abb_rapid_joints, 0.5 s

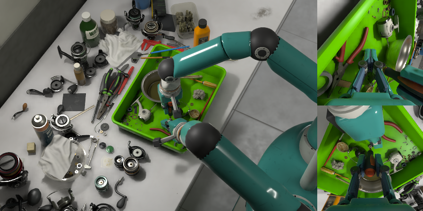R joints -19 55 75 -22 59 78, 565 -36 101, 0 0 -100, 71 70 0, 20. L joints -15 58 116 10 -38 -131, 572 -12 23, 68 -31 -66, 50 -46 73, 0. Torso joints 491. Camera 132 734 1658, 26 -42 -87, -87 -49 -3
T_ROB_R: MoveAbsJ [-19.0,55.1,75.4,-22.5,58.6,77.8], vmax, fine, tool0;
T_ROB_R: g_MoveTo 20.4;
T_ROB_L: MoveAbsJ [-15.1,58.1,116.2,10.5,-37.7,-130.6], vmax, fine, tool0;
T_ROB_L: g_MoveTo 0.0;
Set_torso [491.2];

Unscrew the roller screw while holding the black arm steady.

T_ROB_R: MoveAbsJ [-18.9,55.7,74.1,-22.4,58.9,139.2], vmax, fine, tool0;
T_ROB_R: g_MoveTo 0.5;
T_ROB_L: MoveAbsJ [-15.0,58.7,115.8,10.8,-37.2,-131.0], vmax, fine, tool0;
